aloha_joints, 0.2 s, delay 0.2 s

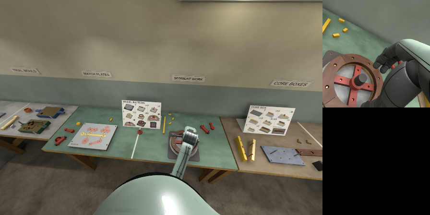R joints 35 2 121 1 -86 -2, 489 -257 208, 0 -1 -100, 84 -54 0, 80, tips 19 7 148, 31 106 150, 8 106 150, -13 49 79. Torso joints 823. Base. Head -9 45. Camera 111 -12 955, 70 -11 -71, -15 -99 0
[0.612, 0.039, 2.113, 0.025, -1.504, -0.042, 0.69, 0.019, 0.007, 0.148, 0.031, 0.106, 0.150, 0.008, 0.106, 0.150, -0.013, 0.049, 0.079, 0.823, 0.000, 0.000, 0.000, -0.150, 0.787]

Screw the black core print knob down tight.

done
